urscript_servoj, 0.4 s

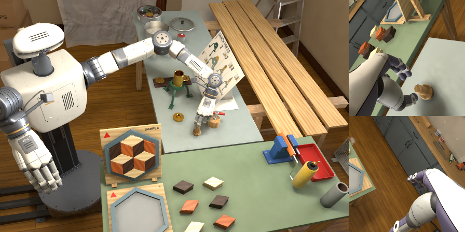R joints 133 42 -87 85 -86 97 -136, 538 -218 1281, 0 0 -100, 100 0 0, 96, tips 15 -12 123, 21 106 124, 4 106 125, -13 107 122, -28 104 102. L joints -44 109 22 68 151 -70 -90, 492 537 910, 0 -1 -100, -44 90 0, 36, tips 15 -21 125, 23 -72 125, 6 -73 125, -10 -40 66, -21 -39 60. Torso joints 615. Base. Camera 1053 -301 2032, -44 50 -75, 68 73 9
servoj([2.3195, 0.7353, -1.5208, 1.4907, -1.5034, 1.6953, -2.3801]) # right
rq_move(0) # right
set_thumb([0.015, -0.012, 0.123]) # right
set_index([0.021, 0.106, 0.124]) # right
set_middle([0.004, 0.106, 0.125]) # right
set_ring([-0.013, 0.107, 0.122]) # right
set_little([-0.028, 0.104, 0.102]) # right
servoj([-0.7700, 1.9006, 0.3824, 1.1948, 2.6375, -1.2241, -1.5780]) # left
rq_move(158) # left
set_thumb([0.015, -0.021, 0.125]) # left
set_index([0.023, -0.072, 0.125]) # left
set_middle([0.006, -0.073, 0.125]) # left
set_ring([-0.010, -0.040, 0.066]) # left
set_little([-0.021, -0.039, 0.060]) # left
set_torso([0.615])
set_base([0.000, 0.000, 0.0000])

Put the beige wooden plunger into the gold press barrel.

servoj([2.3191, 0.7336, -1.5211, 1.4896, -1.5037, 1.6951, -2.3797]) # right
servoj([-0.8138, 1.8988, 0.3936, 1.1907, 2.6513, -1.1992, -1.6071]) # left
rq_move(159) # left
set_thumb([0.015, -0.021, 0.124]) # left
